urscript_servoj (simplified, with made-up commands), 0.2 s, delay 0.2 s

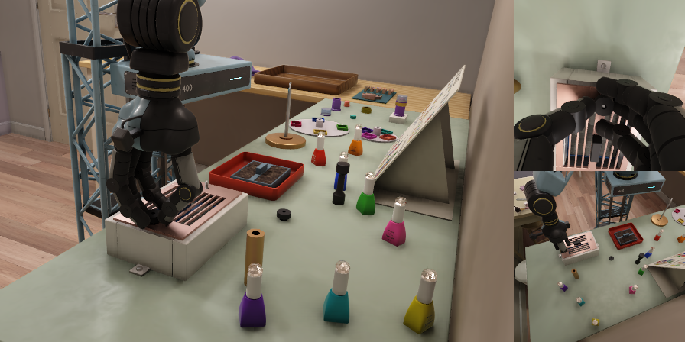R joints 17 40 -40 110 34 43 91, 467 -461 93, -4 -1 -100, -97 -22 4, 19, tips 0 -16 175, 30 5 174, 0 26 179, -30 6 173. Torso joints 483. Camera 921 -913 407, -49 79 -36, 84 54 6
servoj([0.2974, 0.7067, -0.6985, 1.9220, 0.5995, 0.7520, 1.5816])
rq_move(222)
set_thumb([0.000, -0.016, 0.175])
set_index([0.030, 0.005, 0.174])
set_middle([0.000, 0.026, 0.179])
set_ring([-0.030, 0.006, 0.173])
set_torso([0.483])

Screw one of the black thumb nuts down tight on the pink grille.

servoj([0.2061, 0.7981, -0.8672, 1.8980, 0.7735, 0.8696, 2.2281])
rq_move(247)
set_thumb([0.000, 0.001, 0.167])
set_middle([0.000, 0.000, 0.170])
set_ring([-0.030, 0.006, 0.174])
